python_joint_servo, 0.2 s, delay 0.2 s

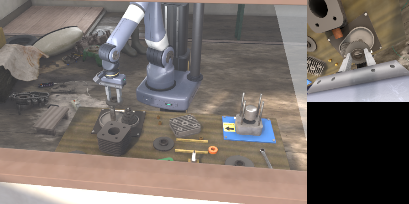R joints 17 18 107 0 56 -17, 389 -96 138, 0 1 -100, 0 -100 -1, 39. Torso joints 504. Base. Camera 1474 539 961, -76 -32 -56, -37 93 -2
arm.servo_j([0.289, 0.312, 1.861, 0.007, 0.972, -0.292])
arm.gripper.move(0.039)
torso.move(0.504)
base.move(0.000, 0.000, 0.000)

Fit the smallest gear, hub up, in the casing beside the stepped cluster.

arm.servo_j([0.322, 0.354, 1.844, 0.000, 0.944, -0.322])
arm.gripper.move(0.030)
